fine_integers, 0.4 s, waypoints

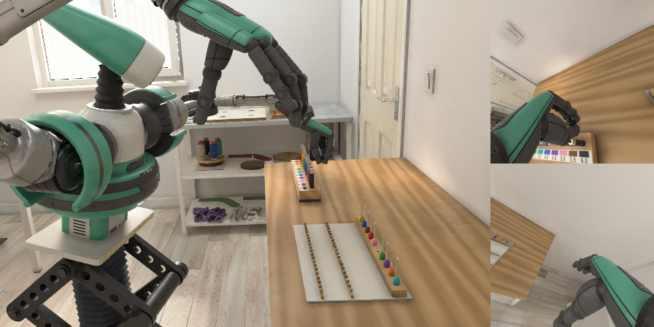R 482 -387 435, 0 0 -100, 100 0 0, 96, tips 15 -12 123, 21 106 124, 4 106 125, -13 107 122, -28 104 102. L 508 434 146, 1 -1 -100, -83 -56 0, 3, tips 15 -37 124, 24 -55 126, 6 -55 125, -10 -42 60, -21 -40 55. Base. Camera 603 -880 522, -24 93 -28, 97 24 -5
48159,-38696,43486,22187,22218,1,9600,1495,-1203,12307,2111,10564,12424,395,10633,12533,-1255,10668,12163,-2815,10435,10223,50821,43353,14591,27748,-14672,164,277,1484,-3749,12424,2392,-5540,12556,618,-5511,12478,-984,-4154,6046,-2109,-3987,5478,0,0,0

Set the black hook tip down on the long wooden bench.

48195,-38743,43438,22195,22224,2,9600,1492,-1200,12307,2112,10562,12425,393,10631,12533,-1256,10666,12164,-2816,10434,10224,58367,38470,13013,28687,-12199,1008,0,1584,-4202,12281,2291,-5204,12441,659,-5355,12468,-990,-4151,6038,-2067,-3991,5496,4,-12,2
